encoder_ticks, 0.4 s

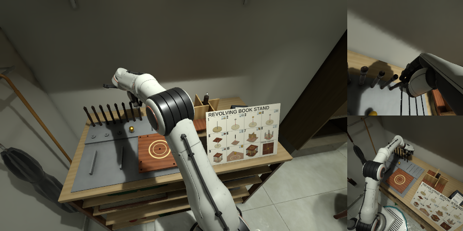R joints -22 39 69 -48 55 45, 803 222 977, 0 -1 -100, 94 -34 1, 5, tips 21 52 176, 34 78 178, 9 77 178, -14 57 91, -30 56 82. Torso joints 495. Base. Camera 24 141 1567, 72 -14 -67, -19 -98 0
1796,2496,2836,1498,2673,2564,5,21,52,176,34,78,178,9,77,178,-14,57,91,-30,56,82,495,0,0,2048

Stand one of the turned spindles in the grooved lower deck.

1800,2480,2808,1507,2716,2515,0,22,62,174,33,73,176,9,74,176,-14,58,85,-29,57,78,495,0,0,2048
